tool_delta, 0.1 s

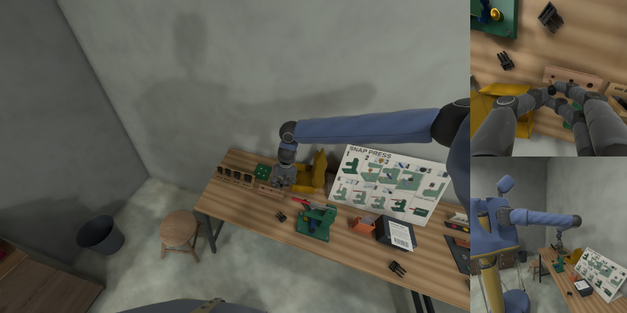R 250 775 571, 13 99 10, -97 10 21, 0, tips 0 -9 174, 15 18 179, -15 0 174. Base. Camera 877, 0 70 71, 100 0 0

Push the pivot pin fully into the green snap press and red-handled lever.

R499499491500500500500t500522489i500470486m500489494 B500500500
